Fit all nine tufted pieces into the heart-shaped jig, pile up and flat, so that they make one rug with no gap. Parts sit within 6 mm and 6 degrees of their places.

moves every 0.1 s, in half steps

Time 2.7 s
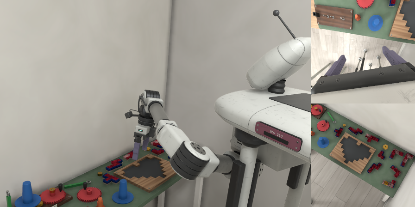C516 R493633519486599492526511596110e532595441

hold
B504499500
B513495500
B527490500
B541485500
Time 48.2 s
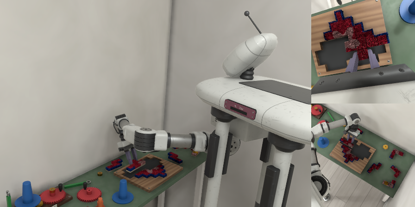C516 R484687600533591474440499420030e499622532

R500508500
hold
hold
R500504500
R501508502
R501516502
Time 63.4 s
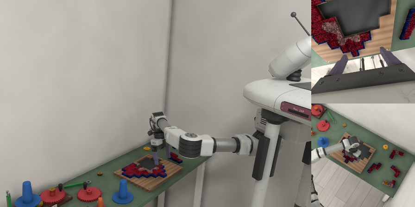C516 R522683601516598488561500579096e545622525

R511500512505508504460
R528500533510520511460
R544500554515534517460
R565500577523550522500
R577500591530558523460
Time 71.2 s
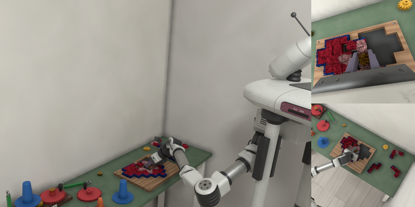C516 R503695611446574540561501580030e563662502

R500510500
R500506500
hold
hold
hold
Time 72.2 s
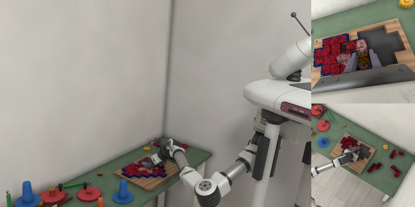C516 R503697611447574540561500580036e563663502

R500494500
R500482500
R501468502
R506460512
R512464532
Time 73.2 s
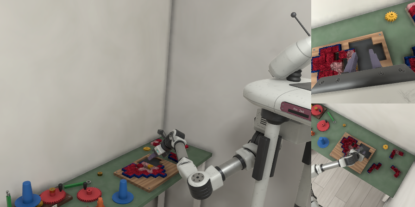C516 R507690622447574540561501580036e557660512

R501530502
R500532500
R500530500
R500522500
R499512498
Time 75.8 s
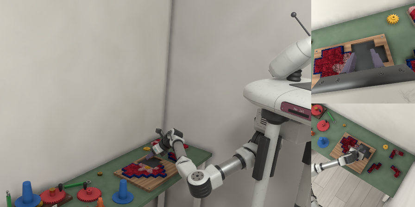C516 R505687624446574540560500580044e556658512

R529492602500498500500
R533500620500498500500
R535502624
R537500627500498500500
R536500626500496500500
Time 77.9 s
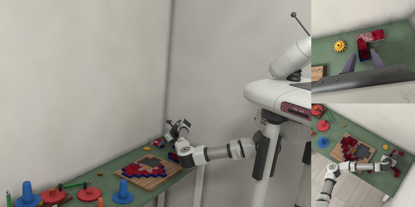C516 R521695681445574538557500582044e550658568

R500518500
R500510500
R500504500
hold
R500500500500500500483
hold
R500500500
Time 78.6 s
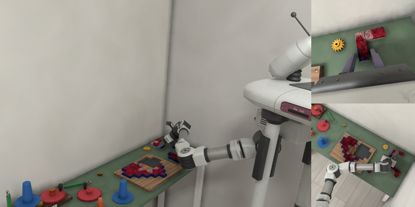C516 R521697680444574538557500582044e551659568

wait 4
R500502500500500500496
hold
hold
hold
R500494500
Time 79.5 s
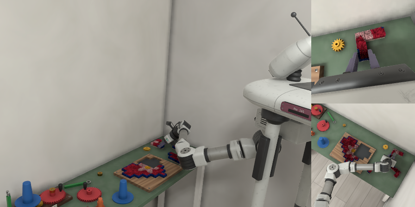C516 R521697680444574538557500582029e551659568

R500484500
R498456501
R500432500
R500412500
R500404500
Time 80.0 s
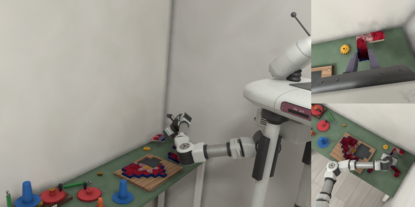C516 R521683681445574538557500582029e549654569

R499402498e486444507
R502404495498498496500
R508408480494490489500
R514420461489482479500
R521442437484470470500
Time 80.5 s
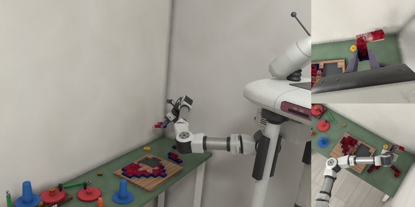C516 R523660675449581530549499587029e546640571

R525468419480462461500e495460503
R525488410481456460500e490450485
R522496407486452460500e486440464
R516500410491450466500
R512502415495450473500
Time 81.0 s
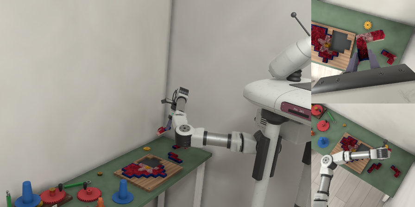C516 R529657653471596504512499599029e544629566

R509504421499450480500
R504502426500450487500
R499502428500450496500
R493502434497450504500
R487506441495450512500
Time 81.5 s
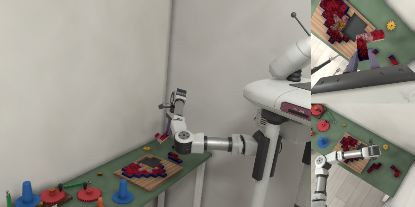C516 R529657635477597493468499595029e542633556

R483510446490450516500e500350444
R478520448487450523500e522258459
R470530446482448530500
R466550452476448533500
R464552465470454534500
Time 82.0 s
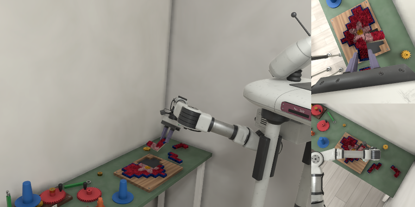C516 R522665623464587466431500573029e545601552

R471562475470464529500e506504571
R477562482474472525500e507506571
R485558492485484515500
R494554497492494506500
R497544499
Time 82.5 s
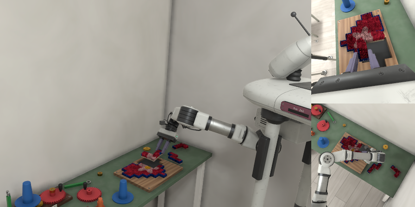C516 R517680619459574446420499560029e546605566

R500530500
R500518500
hold
hold
hold
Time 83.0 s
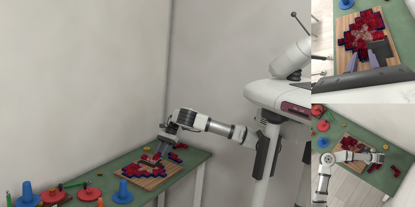C516 R517683619459574447420499560029e546608567

R500500500
R499504498
R497508499
R499514498
R500520500
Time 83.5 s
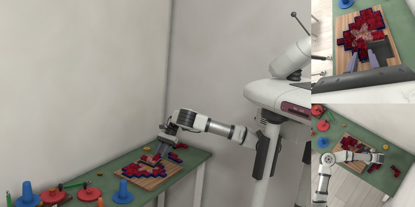C516 R517685619459574447420499560029e545609567

R500526500
R501528502
R501528502
R500528500
R500526500
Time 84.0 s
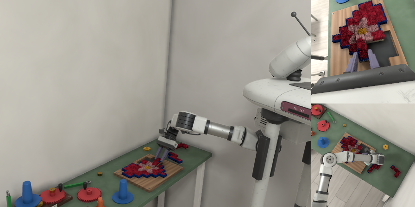C516 R517692619459574447420499560029e545613568

R500520500
R500512500
R503508496
R504506495
R504502495
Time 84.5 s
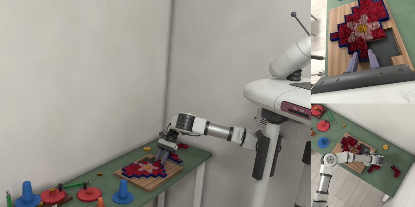C516 R517695619459574447420499560029e545614568

hold
hold
R500500500
R500500500500500500510
R500500500500500500506
hold
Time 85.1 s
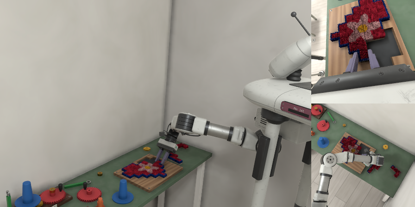C516 R518695619459574447420499560029e545614568

hold
hold
hold
hold
R500496500
R500488500499500498500
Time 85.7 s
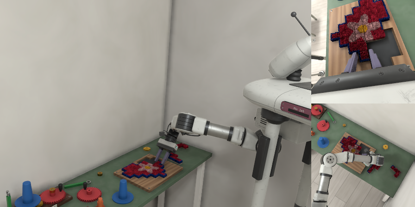C516 R518694619459574447420499560035e545614568

R500474500
R501462502499502498500
R504458507502510499500
R506466512505520497508
R510480524508538494500
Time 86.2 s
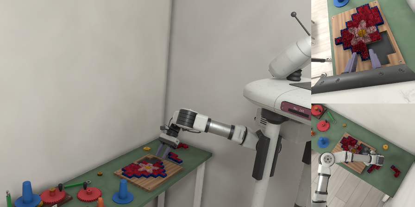C516 R519686620456576452426500568035e545609566

R516492535508554489500
R519498542508566489500
R521500545507572487500
R522500547507576487500
R520500548505576488500
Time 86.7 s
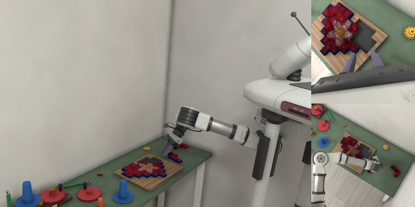C516 R524685631446583488478500598043e545603557

R520500548502574490500
R523500549501574493500
R523500549500574496500
R522500547500576496500
R520500548501576497500
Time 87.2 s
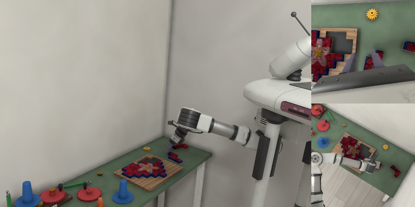C516 R529685644454586522543500590043e545602549

R520500548502576499500
R520500548503574501500
R522500547504574503500e500504482
R522500547504576503500
R520500548506576503500
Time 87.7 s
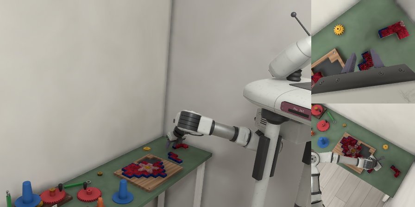C516 R535685656476585547589500545043e545603544

R520500548511576503500
R520500548513576502500
R520500548514574502500
R522500547513574500500
R522500547517574498500
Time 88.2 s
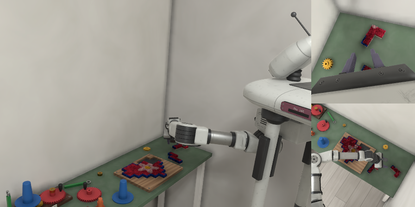C516 R540685668512579561598499482043e542618544

R522500547518576495500
R522506547519574493500
R521508545518572491500
R519512537518560491500
R515514528513546491500
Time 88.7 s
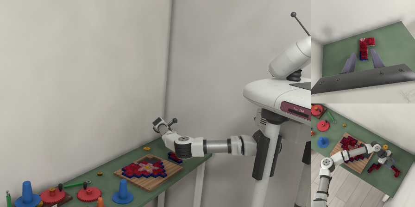C516 R546687679552567553572499430043e544642561

R509514518508528494500
R505512509504514498500
R501508502
hold
hold
R500506500
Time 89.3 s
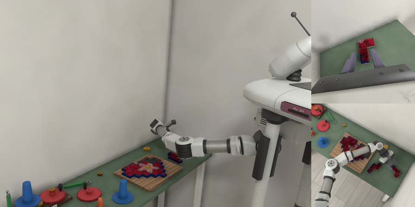C516 R546689680558565549565500424043e547645568

R497514499
R497524499
R500528500
R500530500
R500526500
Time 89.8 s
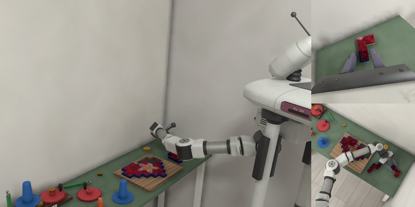C516 R546695680558565549565500424043e547648569

R500520500
R500510500
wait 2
R500500500500500500483
R500502500
hold
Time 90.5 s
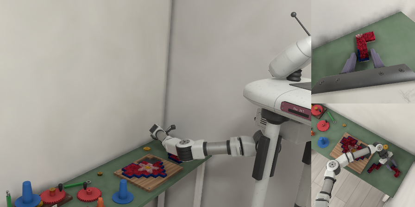C516 R546698680558565549565500424043e548649569

hold
hold
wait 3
R500500500500500500496
hold
hold
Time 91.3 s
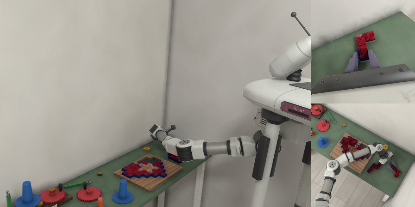C516 R546698680558565549565500424029e548649569

R500492500
R500480500
R500458500
R499438498500498500500
R495434494496490502500
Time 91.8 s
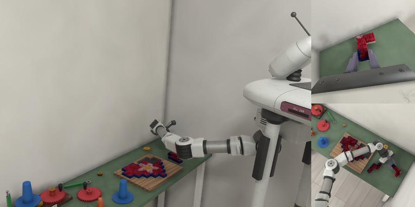C516 R546688680557565550566500425029e547646568

R492444489496480505500
R487468480492462506500
R483486473489446508500
R480496465486432507500
R478498462484428508500
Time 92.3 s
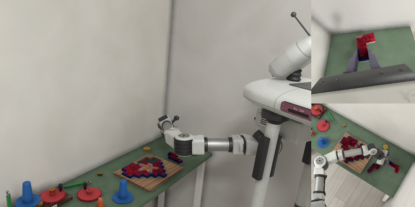C516 R542683674528573562591500459029e542634551

R477500460484426504500
R478500462485428501500
R479502464488430499500
R479500464490430498500e515410503
R477500465492428497500e510452502
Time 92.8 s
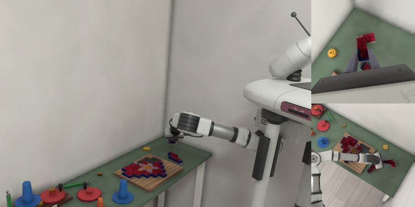C516 R536683664489580559598499519029e544606545

R474500464494424497500e505478504
R473498462495424498500
R475498461497424499500
R477500460499424498500
R477502460500422500500
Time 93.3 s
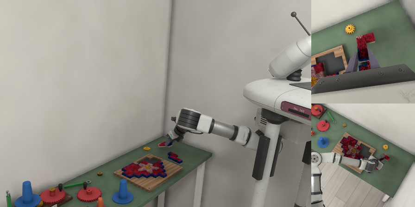C516 R530682654457582538566499576029e545602548

R475502461501424502500
R478500462502424504500e503498546
R477500460500424504500
R477500460499424507500
R477502460500424509500
